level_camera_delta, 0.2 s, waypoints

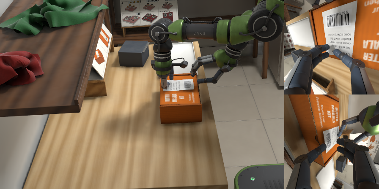R 139 799 1408, -85 52 3, -52 -85 1, 26, tips 0 -22 145, 12 21 147, -12 21 147. L 28 815 1424, 11 85 52, -20 53 -82, 10, tips 0 13 145, 12 -14 147, -12 -13 146. Base. Camera 912, -4 52 85, 100 8 0

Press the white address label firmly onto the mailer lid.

R516506500500500500499t500500500i500500500m500500500 L501501498499500499534t500533505i500500499m500500500 B500500500
